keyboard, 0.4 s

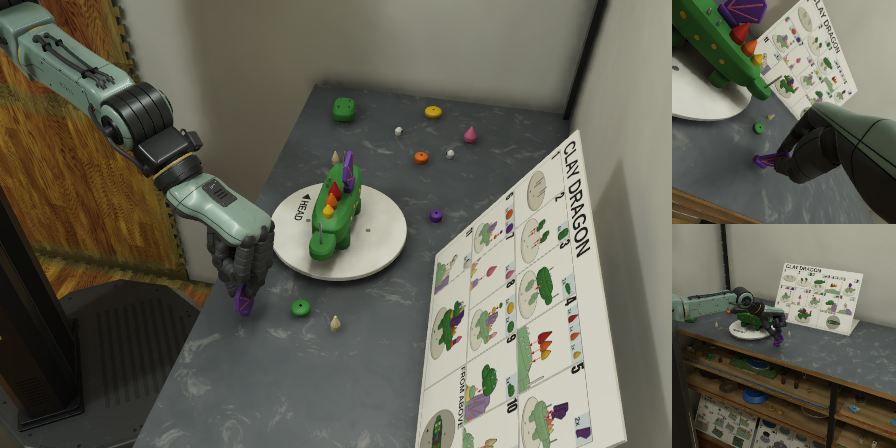R -133 644 548, -1 94 -34, 93 -11 -34, 0, tips 19 46 148, 22 66 150, 8 55 76, -13 51 67. Base. Camera 715, 0 69 72, 100 1 0

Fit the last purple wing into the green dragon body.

> d1 r4 w6 k11 j3
